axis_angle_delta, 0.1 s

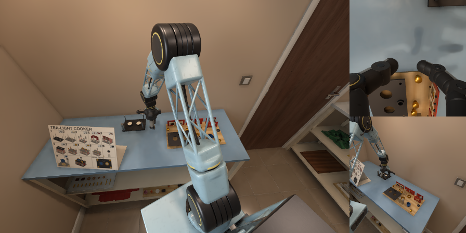R 685 -6 1009, 3 -1 -100, 88 -47 4, 30, tips 0 -28 176, 30 122 159, 0 25 178, -30 125 157. Base. Camera 12 165 1758, 63 -33 -70, -46 -89 0

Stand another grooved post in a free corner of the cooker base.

position: -4.1 -5.3 0.0; rotation: -0.10 0.36 -0.93 1.9; thumb: 0.0 0.0 0.0; index: 0.0 0.4 -0.4; middle: 0.0 0.0 0.0; ring: 0.0 0.0 0.0
base: 0.0 0.0 0.0
